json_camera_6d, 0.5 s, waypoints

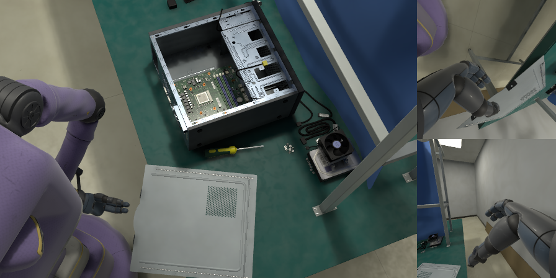R -162 412 819, 49 -31 81, 87 16 -46, 83, tips 17 -11 104, 26 92 107, 7 92 107. L -263 199 1422, 98 11 -14, -9 -39 -92, 46, tips 17 -9 106, 26 -71 106, 7 -71 106. Camera 1400, 3 -39 -92
{"right": {"position": [-0.162, 0.412, 0.819], "rotation": [-0.012, -0.935, -0.354, 0.873, 0.163, -0.459], "gripper": 0.083, "thumb": [0.017, -0.011, 0.104], "index": [0.026, 0.092, 0.107], "middle": [0.007, 0.092, 0.107]}, "left": {"position": [-0.263, 0.199, 1.422], "rotation": [0.158, -0.914, 0.374, -0.087, -0.390, -0.917], "gripper": 0.046, "thumb": [0.017, -0.009, 0.106], "index": [0.026, -0.071, 0.106], "middle": [0.007, -0.071, 0.106]}}

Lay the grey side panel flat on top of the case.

{"right": {"position": [-0.162, 0.412, 0.819], "rotation": [-0.011, -0.936, -0.353, 0.873, 0.162, -0.459], "gripper": 0.083, "thumb": [0.017, -0.011, 0.104], "index": [0.026, 0.092, 0.107], "middle": [0.007, 0.092, 0.107]}, "left": {"position": [-0.212, 0.223, 1.422], "rotation": [0.121, -0.919, 0.375, -0.087, -0.386, -0.918], "gripper": 0.028, "thumb": [0.017, -0.018, 0.106], "index": [0.026, -0.061, 0.106], "middle": [0.007, -0.061, 0.106]}}
